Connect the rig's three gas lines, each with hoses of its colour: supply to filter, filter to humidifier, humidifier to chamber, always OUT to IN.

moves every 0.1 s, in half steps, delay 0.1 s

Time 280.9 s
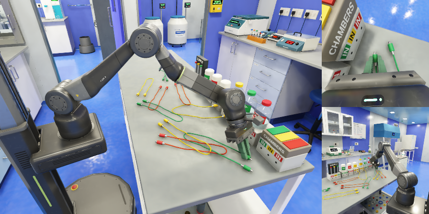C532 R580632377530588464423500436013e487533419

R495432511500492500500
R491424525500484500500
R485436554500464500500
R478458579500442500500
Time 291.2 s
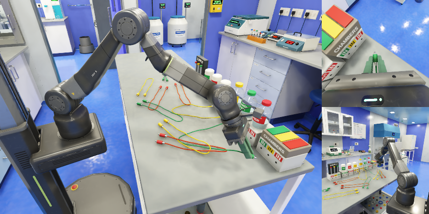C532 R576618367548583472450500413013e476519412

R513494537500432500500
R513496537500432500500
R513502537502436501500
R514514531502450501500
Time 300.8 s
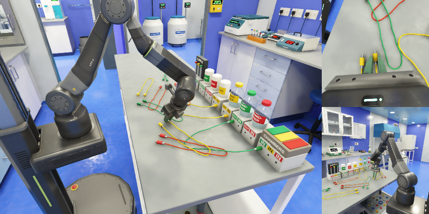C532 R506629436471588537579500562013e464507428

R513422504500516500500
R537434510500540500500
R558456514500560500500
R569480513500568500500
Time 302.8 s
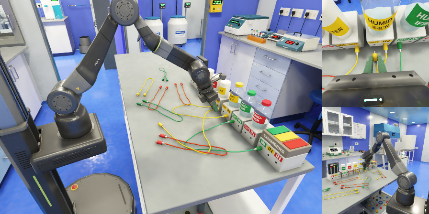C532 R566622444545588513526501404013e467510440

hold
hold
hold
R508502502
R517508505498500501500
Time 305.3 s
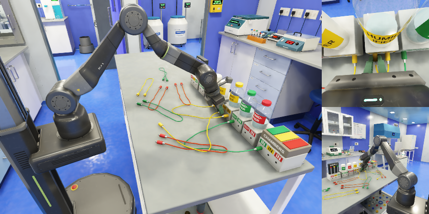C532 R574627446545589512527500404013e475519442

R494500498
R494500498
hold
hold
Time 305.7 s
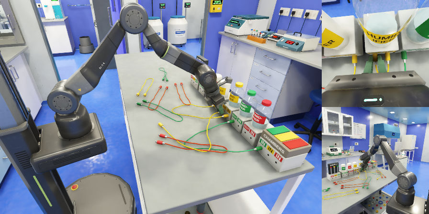C532 R574627446545588513527500404013e474517442

hold
R494500498500500500513
hold
R494500498
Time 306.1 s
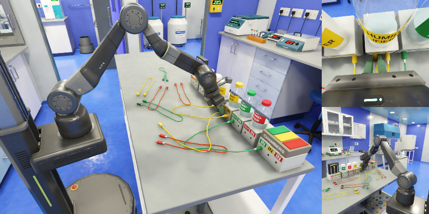C532 R574627446545588513527500404017e474517442

hold
R494488500
R486468498
R471452492500492500500
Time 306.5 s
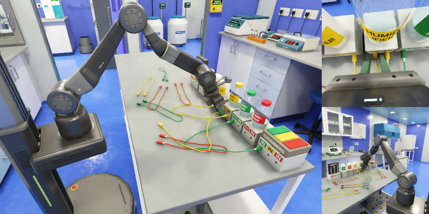C532 R573626446545588513527500404026e473517441

R453446483500474500500
R440456477499456502500
R433474473499440502500
R429490472500430500500
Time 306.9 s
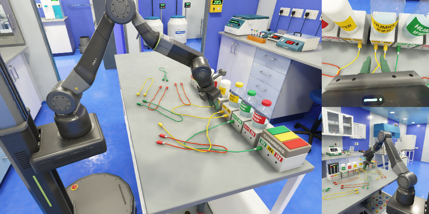C532 R562616442541589523549500413026e465508436

R430496470500428500500
R430498470500428500500
R428500469502428501500
R426500469502428501500
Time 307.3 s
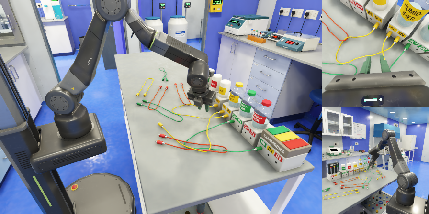C532 R547615435524588540587499450026e461505427

R426498467499428502500
R427498465499428502500
R427500463500428500500
R425500463500428500500
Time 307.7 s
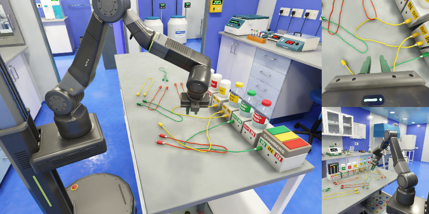C532 R532615427499588547600500502026e461505421

R426500461499428502500
R426500461499428502500
R428500461500428500500
R430500460498430499500
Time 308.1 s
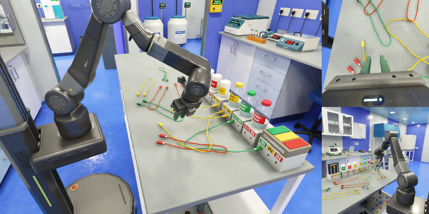C532 R516615419475588540585500553026e461505419

R434502461498432499500
R445508468500442500500
R456516473499454502500
R469520483500470500500
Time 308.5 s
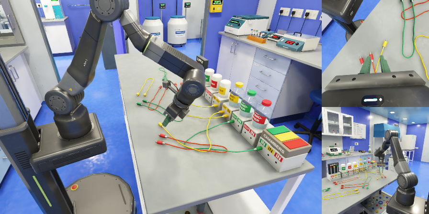C532 R503617411460588525551499586026e460504420

R484520491500486500500
R492514498498494499500
R498508501
hold
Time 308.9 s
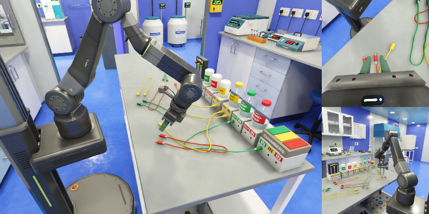C532 R500621409458588519541500591026e461505420

hold
hold
R500512500
R502528499
R502536499
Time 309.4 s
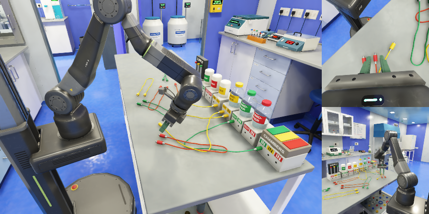C532 R501623409458588519542500591026e462506420

R501536498
R500532500
R498522499
R498514501
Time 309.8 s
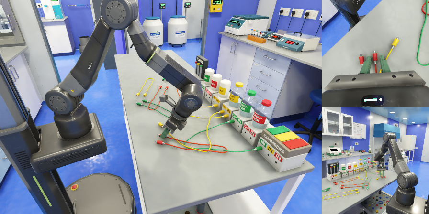C532 R502631408457588519542500591026e467510420

R498506501
R498502501
R498498501500502500474
hold
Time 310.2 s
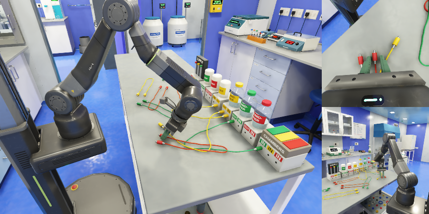C532 R502632408458588519542500591026e468511419

R498498501500500500500
hold
hold
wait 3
R496474501
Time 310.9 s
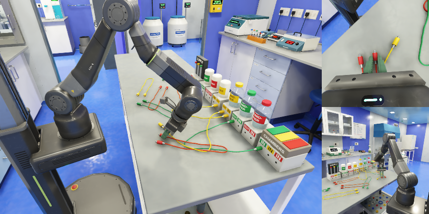C532 R502632408457588520542500591013e469511419

R498448499
R504424499500508500500
R516416500500520500500
R541430503500542500500
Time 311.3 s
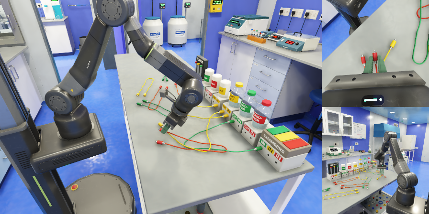C532 R502622408458588521544500590013e463507420

R563456503500564500500
R575480500500576500500
R577492499500578500500
R577496499501578498500
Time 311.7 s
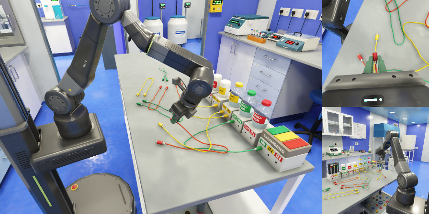C532 R515612408470588536578501563013e461506416

R577496499501576498500
R578498497501576498500
R578498495500578500500
R577498492500578500500
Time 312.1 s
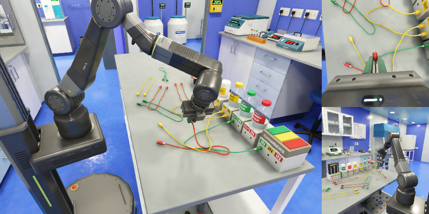C532 R532612408495588547600500510013e463508412

R577496492499576498500
R577496491499578498500
R578496489498578499500
R576498488498576499500
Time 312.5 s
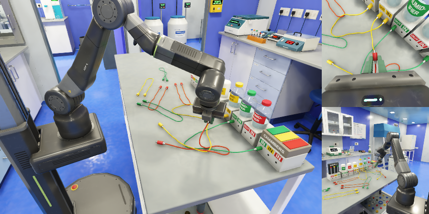C532 R550611406522588541588500452013e464509412

R575500490498576499500
R574510489501574498500
R569524490501566498500
R554540494498546499500
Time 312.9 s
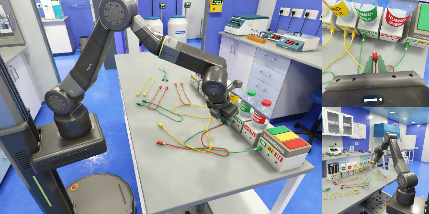C532 R567612403541588523548501412013e468511416

R535546501498524499500
R518536503498510499500
R506522502
R501510502
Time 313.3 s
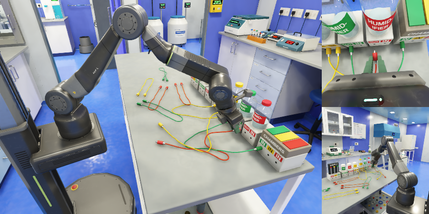C532 R577621403545589512526500404013e475518419

R499504502
hold
hold
hold
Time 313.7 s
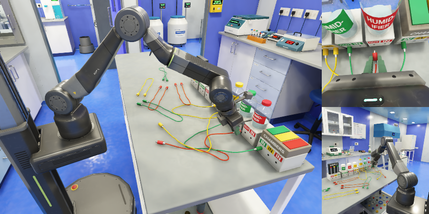C532 R577623403545588512526500404013e476519419

R505500504
R515504506
R517508507
R515510506
R511510505501500498500
